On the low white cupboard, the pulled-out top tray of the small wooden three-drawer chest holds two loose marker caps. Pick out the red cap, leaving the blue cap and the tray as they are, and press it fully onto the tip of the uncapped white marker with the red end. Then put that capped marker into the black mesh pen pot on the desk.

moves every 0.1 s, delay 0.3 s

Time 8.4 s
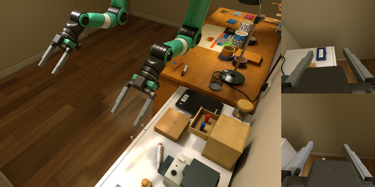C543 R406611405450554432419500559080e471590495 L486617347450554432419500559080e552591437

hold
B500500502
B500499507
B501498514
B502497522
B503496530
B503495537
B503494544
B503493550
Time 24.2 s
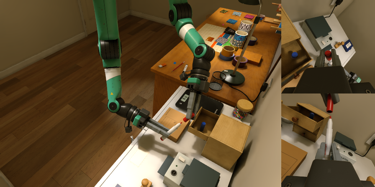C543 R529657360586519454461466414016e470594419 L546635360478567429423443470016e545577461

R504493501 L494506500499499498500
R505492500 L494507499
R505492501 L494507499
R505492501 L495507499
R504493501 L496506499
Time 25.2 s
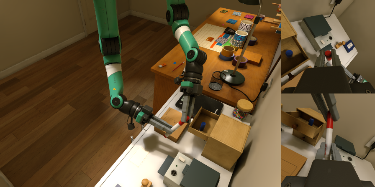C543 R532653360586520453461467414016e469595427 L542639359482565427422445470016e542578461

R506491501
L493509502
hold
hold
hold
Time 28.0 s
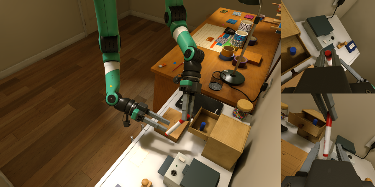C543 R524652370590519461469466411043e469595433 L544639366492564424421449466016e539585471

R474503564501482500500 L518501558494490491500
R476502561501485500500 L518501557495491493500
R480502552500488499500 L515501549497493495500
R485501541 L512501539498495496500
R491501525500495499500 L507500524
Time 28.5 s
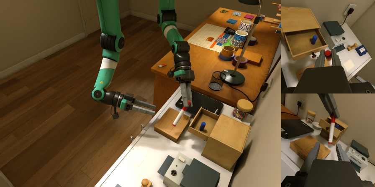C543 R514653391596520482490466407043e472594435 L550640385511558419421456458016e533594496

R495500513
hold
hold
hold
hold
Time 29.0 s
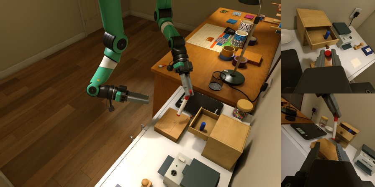C543 R509653404598519491497466406043e474594435 L554640397518555418421458455016e532595506

B500501501
B499508509
B498522523
B496538540
B494551554
B492559563
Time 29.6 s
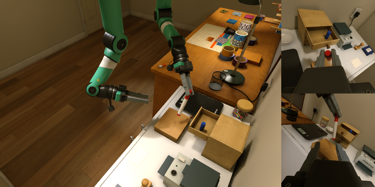C543 R512653407598519494501466406043e476594437 L557640401520555419422458453016e533595510

B492562566
B492559564
L500500500 B493552556
B495541544
B497526528
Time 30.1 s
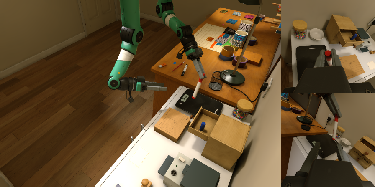C543 R539653436597519514520466408043e497594457 L585640440536555425434459438016e537595541

hold
hold
hold
hold
hold
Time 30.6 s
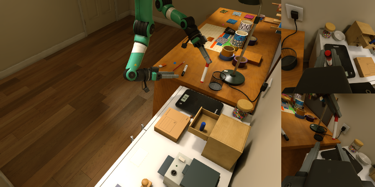C543 R548653450596519523528466410043e505594467 L593640458543555428440459432016e537595554

hold
L508498505501500499500
L518496511502500499500
L533493519505500497500
L544492526508500496500
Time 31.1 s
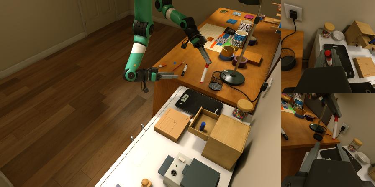C543 R548653449596519523528466410043e504594467 L594640457543555429439459432016e537595553

L552494530513501493500
L554498532517501491500
L550505530520501489500
L543513527522501489500
L535526522520501490500
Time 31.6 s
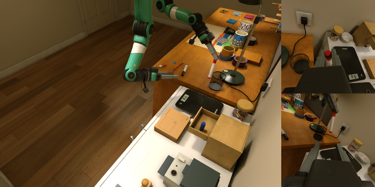C543 R548653450596519523528466410043e505594467 L609638466546560434436471429016e539594551

L528537517518501491500
L519547512512500494500
L512552508
L506551505
L502548503
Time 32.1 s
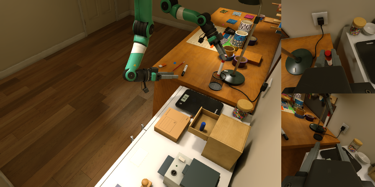C543 R548653450596519523528466410043e505594467 L623648474553568450433497426016e546593546

L500541501
L499534500
L500526500
L500520500
L500512500
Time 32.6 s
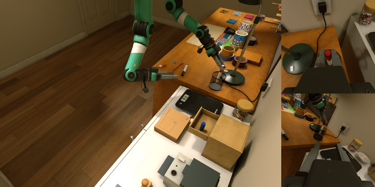C543 R548653450596519523528466410043e505594467 L624665475554568451433500425016e552592541

hold
hold
L499502501
hold
hold
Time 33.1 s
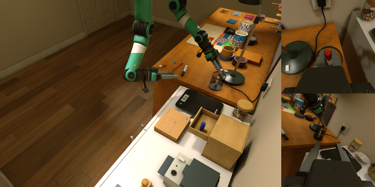C543 R548653449596519523528466410043e505594467 L624670475554569452433500425016e555590538

L499502501500500500534
hold
hold
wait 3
L499499500
L497494503
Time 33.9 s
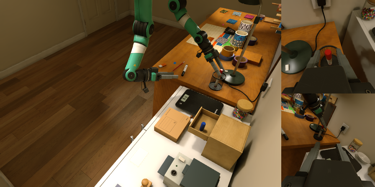C543 R548653449596519523528466410043e505594467 L624671475554569452433500425050e555590538

L493487506
L488475511
L484465514
L483457515
L483455514
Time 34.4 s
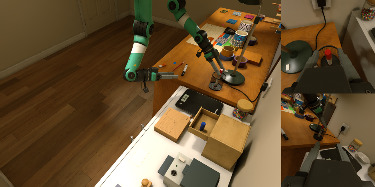C543 R548653449596519523528466410043e505594467 L623668477554569452433500425050e551592541

L486459512
L490467509
L494479506
hold
L499496501
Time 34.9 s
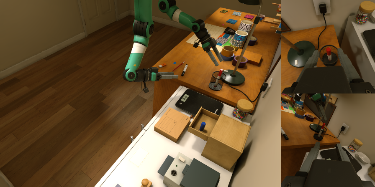C543 R548653450596519523528466410043e504594467 L617653482554569452434500425050e539594552

hold
hold
hold
hold
hold
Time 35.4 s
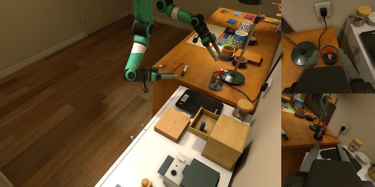C543 R548653450596519523528466410043e505594467 L616649483554569452433500425050e538595553

L500500499
hold
hold
hold
hold
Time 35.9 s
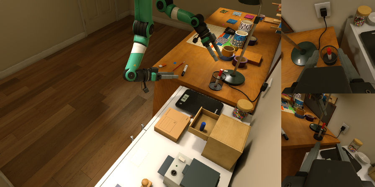C543 R548653450596519523528466410043e505594467 L616649483554569452433500425050e538595553

hold
hold
hold
hold
hold
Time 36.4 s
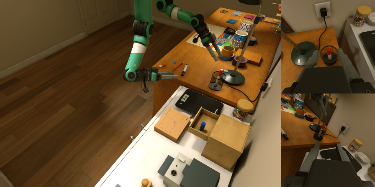C543 R548653450596519523528466410043e505594467 L616649483554568452433500425050e538595553

done
